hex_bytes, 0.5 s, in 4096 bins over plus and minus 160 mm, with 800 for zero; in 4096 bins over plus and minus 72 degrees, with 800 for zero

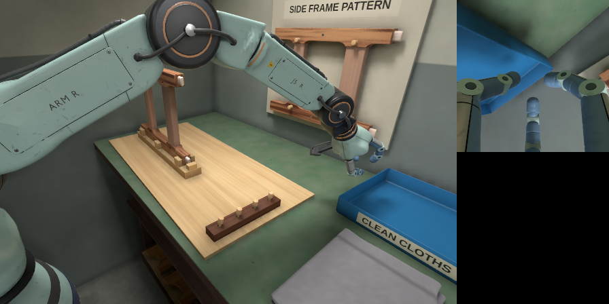R 368 344 621, 60 74 31, 43 -62 65, 35, tips 0 -26 145, 21 12 145, -22 13 145. Base. Camera 467, 0 45 89, 100 1 0

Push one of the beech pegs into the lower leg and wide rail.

B374E04DA99695C5DAB028007D780D83B8238187C382381C800800800
